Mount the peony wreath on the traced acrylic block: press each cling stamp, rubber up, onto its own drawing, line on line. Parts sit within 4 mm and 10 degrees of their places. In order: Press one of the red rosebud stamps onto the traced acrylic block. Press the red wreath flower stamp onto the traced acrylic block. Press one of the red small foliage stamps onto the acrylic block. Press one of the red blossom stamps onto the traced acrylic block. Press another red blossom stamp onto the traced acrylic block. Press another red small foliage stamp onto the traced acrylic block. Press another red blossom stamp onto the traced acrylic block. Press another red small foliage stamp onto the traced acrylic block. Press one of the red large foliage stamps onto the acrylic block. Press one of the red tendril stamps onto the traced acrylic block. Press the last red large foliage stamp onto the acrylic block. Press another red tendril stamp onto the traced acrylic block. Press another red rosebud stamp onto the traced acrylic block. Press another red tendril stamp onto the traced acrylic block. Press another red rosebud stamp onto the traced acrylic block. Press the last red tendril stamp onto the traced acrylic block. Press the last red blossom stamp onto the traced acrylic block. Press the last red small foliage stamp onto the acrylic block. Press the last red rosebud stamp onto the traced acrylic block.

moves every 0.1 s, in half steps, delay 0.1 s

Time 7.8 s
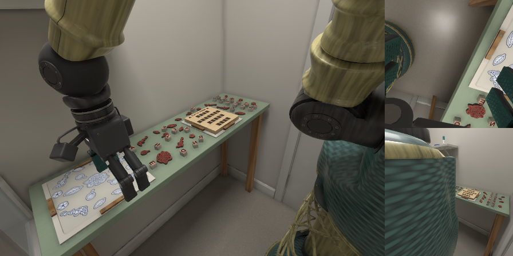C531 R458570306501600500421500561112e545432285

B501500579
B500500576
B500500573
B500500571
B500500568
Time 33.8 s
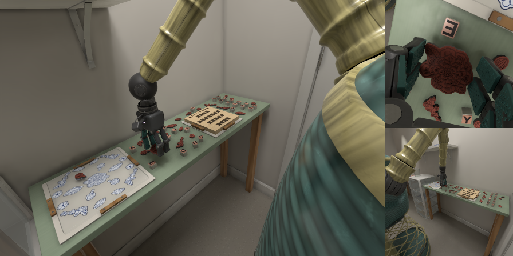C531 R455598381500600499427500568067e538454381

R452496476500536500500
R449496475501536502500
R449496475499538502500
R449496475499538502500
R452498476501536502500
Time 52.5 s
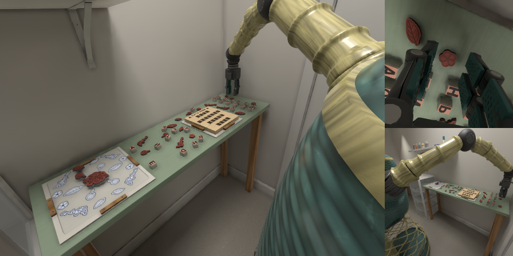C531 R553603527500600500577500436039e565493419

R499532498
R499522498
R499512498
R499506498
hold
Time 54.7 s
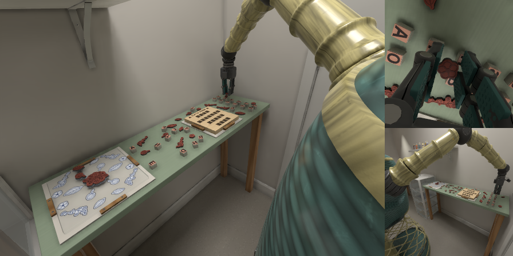C531 R541596513500600501582501443026e559477409

R425490417499488498500
R427490419500488500500
R427492419498490501500
R425494417498490501500
R425494417500488500500
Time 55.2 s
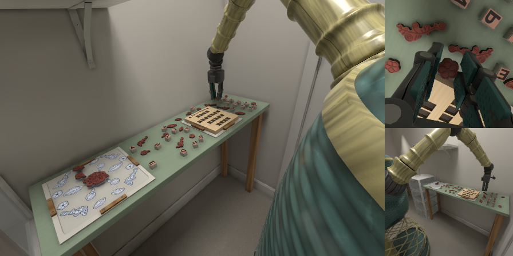C531 R520594491501600501588500452026e549465397

R425494417500488500500
R425494417500488500500
R425496419500488500500
R425496419500488500500
R425496417498490501500
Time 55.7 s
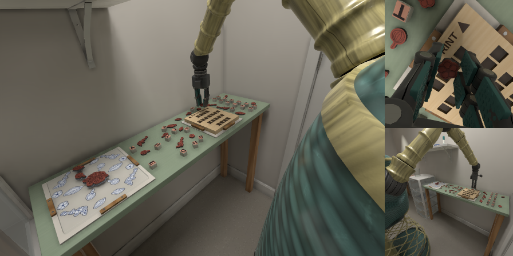C531 R499593469501600502593500463026e537458384

R425498417498490501500e468484459
R425500419500488500500e468484459
R427500419500488500500
R425500419500488500500
R425502417500488500500
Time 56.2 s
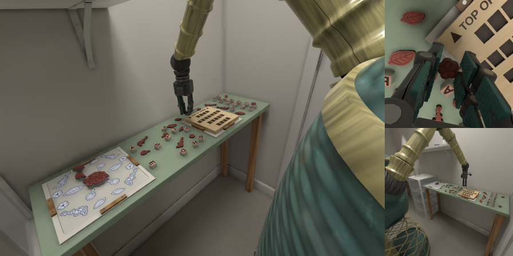C531 R479593446501600503596500473026e526454371

R425502417501488502500
R427502419501488502500
R427504419498488501500
R425506417498490501500
R425506419500490500500
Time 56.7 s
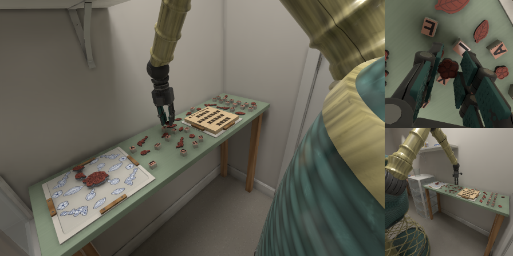C531 R458594424501600503599500484026e514453358

R427504419500488500500
R425504417500488500500
R425508417501488502500
R427508419501488502500e468510461
R433506424500488500500
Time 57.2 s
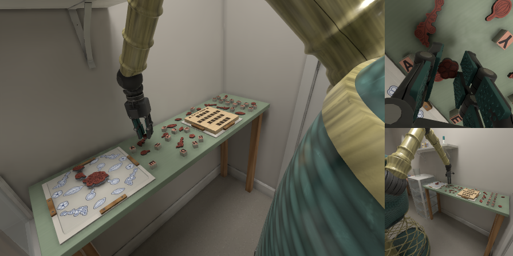C531 R437596401500600504600500495026e503455344

R437506433498490501500e478512481
R446506442498490501500e489510499
R460504455501490502500e494506500
R473502470501492502500e496504501
R484500480e500504506
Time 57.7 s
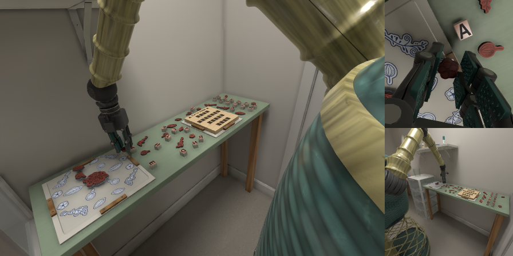C531 R423598386500600505600500505026e498458341

R491500490498498501500
hold
hold
R502500499
hold
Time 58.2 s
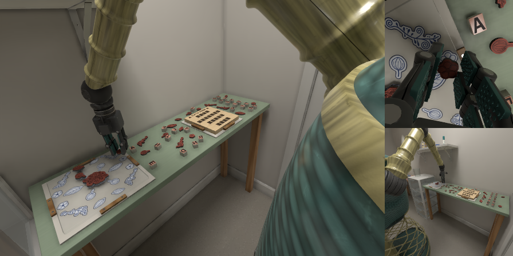C531 R421598384500600504600500506026e499458342

hold
R501500502
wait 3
R501514498
R501526498
R499530498
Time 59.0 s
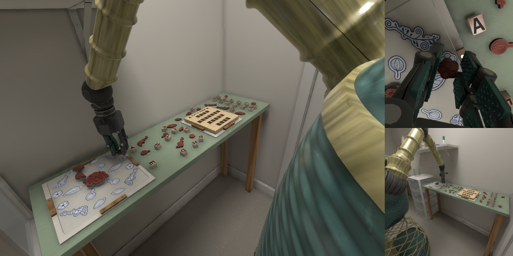C531 R422600384500600504600500506026e498460343

R500524500
R500518500
R500514500
R500512500
R500510500
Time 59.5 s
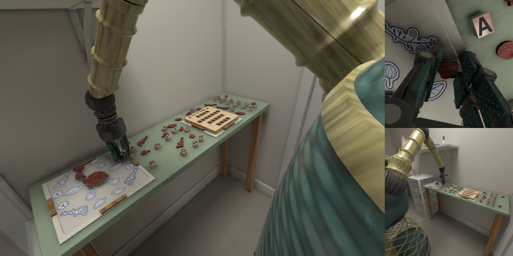C531 R421605384500600504600500506026e495462343

R500506500
R500502500502500499511
hold
R499502498500500500500
hold
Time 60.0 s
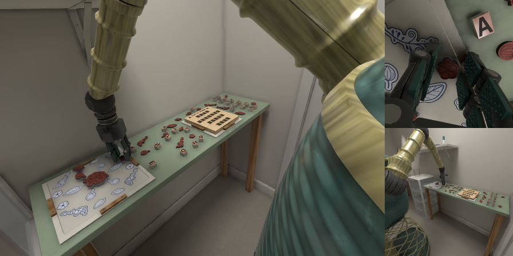C531 R421606384500600504600500506037e495462343

hold
hold
R500486500
R502472501
R510462507
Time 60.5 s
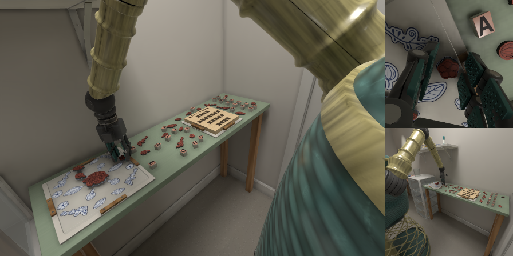C531 R421604384500600504600500506037e496461342

R521460515500500500503
R535474528
R550488538
R566494548500502500500
R576492555
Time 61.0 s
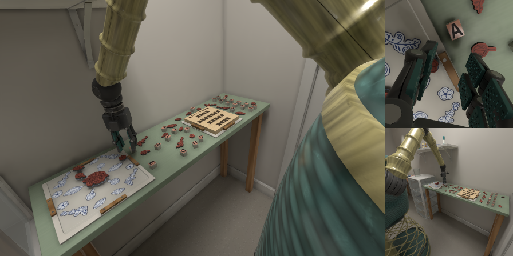C531 R431597391499600504600500505040e505454346

R586492561e555478549
R586492563e558480550
R587494565498502499500e556482544
R586494563e555486540
R589492564e557486540
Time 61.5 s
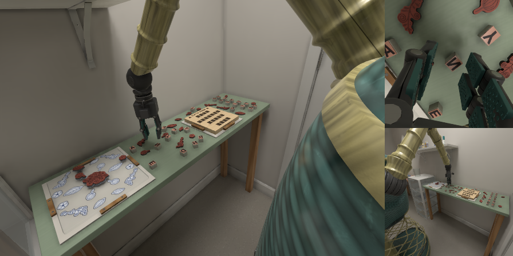C531 R454595408499600503600501504040e521449359

R589492564e557488538
R587494565e557490538
R587496565499502498500e557494538
R587496565e558494537
R588496562e558496536
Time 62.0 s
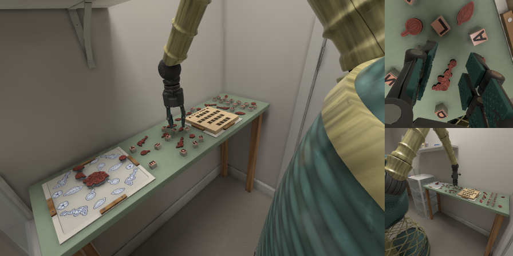C531 R479594425500600502600500503040e538447371

R586496563502502499500e559498533
R586498563
R587500565499502498500
R587498565
R586500563
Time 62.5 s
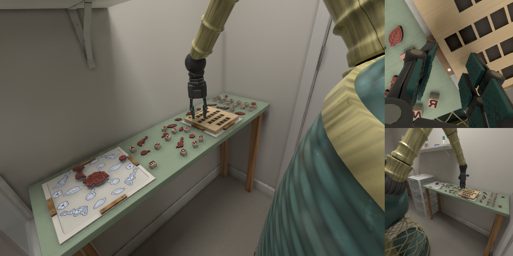C531 R503593443500600502600500502040e555447380

R588500562
R588502562500502500500
R587502565e564516534
R587502565e561518533
R586502563e558518529
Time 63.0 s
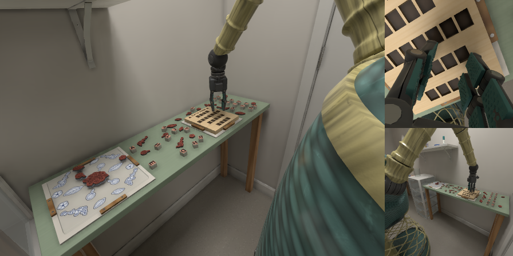C531 R527594461499600501600501501040e573451389

R586504561499502498500e556522528
R586504563
R589506564
R588506562
R586506563
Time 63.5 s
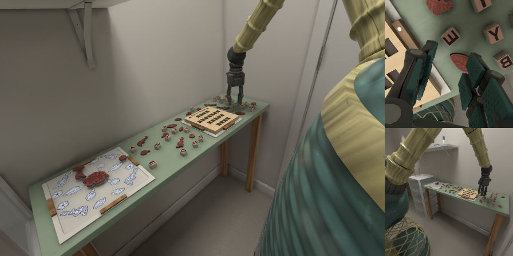C531 R552595478500600500600500500040e589458397

R584504561500502500500e553532526
R581506558e551532525
R575506553e541532522
R563504545501502498500e532528516
R547502534e523522514
